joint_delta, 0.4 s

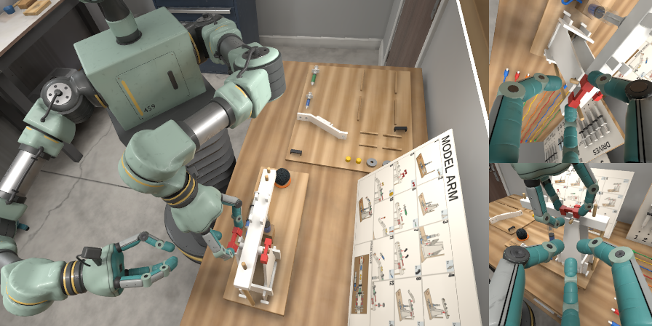R joints 59 57 -51 100 -63 55 -130, 545 -159 250, 27 94 -22, 80 -35 -49, 20, tips 0 -18 146, 15 9 147, -16 9 147. L joints 105 -3 -87 70 -142 128 129, 568 -43 246, 28 19 -94, -26 96 12, 43, tips 0 33 146, 18 -10 143, -29 -17 146. Torso joints 361. Base. Camera 814 -60 799, -55 20 -81, 51 85 -13

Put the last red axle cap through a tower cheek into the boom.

R500499499501499499502499t500501500i500500500m500500500 L499502498507496499506485t500492498i500500500m508511496 B500500500
